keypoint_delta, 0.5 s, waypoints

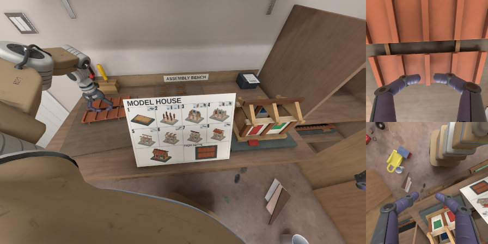R 384 263 47, 0 100 -1, -90 0 43, 34, tips 0 -25 146, 0 25 147. L -454 503 500, 0 100 0, 98 0 21, 24, tips 0 21 130, 0 -20 130. Base. Head 25 50. Camera 551, 0 77 64, 100 0 0

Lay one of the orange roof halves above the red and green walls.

R500500500504500498496500502t500500500i500500500 L501527500505499503496500501t500500500i500500500 B500500500 E499500
